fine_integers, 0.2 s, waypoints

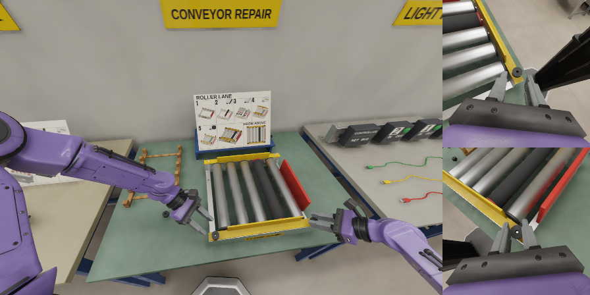R 365 -341 100, 42 60 -68, 82 -58 0, 26. L 318 65 135, -30 -67 -68, -91 41 0, 38. Base. Camera 132 3 685, 73 3 -69, 4 -100 0
36462,-34143,9967,-22911,-11854,-10017,2592,31823,6511,13497,12911,-20055,5706,3829,0,0,0

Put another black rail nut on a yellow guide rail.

36472,-34193,9733,-22955,-11847,-9964,1282,33776,11148,12089,15028,-18878,6634,4129,8,0,3
